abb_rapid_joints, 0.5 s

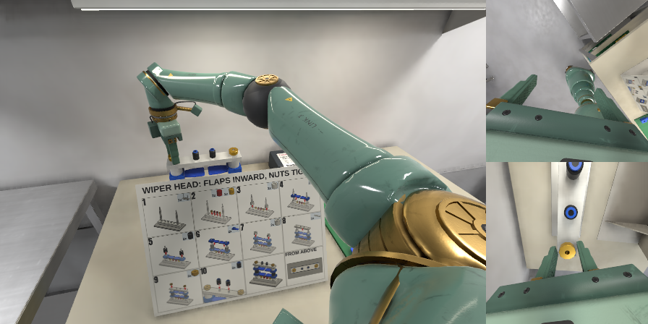R joints 102 33 -103 50 -112 106 92, 610 -330 211, 0 1 -100, -95 32 0, 38. L joints 145 52 -119 98 163 -123 84, 425 304 402, 0 0 -100, 0 -100 0, 110. Torso joints 394. Base. Head -49 35. Camera 106 -66 567, 54 -61 -58, -75 -66 0
T_ROB_R: MoveAbsJ [102.4,32.5,-102.9,49.9,-112.5,106.1,91.7], vmax, fine, tool0;
T_ROB_R: g_MoveTo 37.9;
T_ROB_L: MoveAbsJ [145.1,51.7,-118.6,98.2,163.4,-122.9,83.8], vmax, fine, tool0;
T_ROB_L: g_MoveTo 110.0;
Set_torso [394.0];
Set_base [0.0,0.0,0.0];
Set_head [-48.7,35.5];

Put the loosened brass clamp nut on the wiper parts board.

T_ROB_R: MoveAbsJ [102.5,32.3,-103.3,49.6,-112.1,106.1,87.2], vmax, fine, tool0;
T_ROB_R: g_MoveTo 0.0;
Set_head [-48.6,35.5];
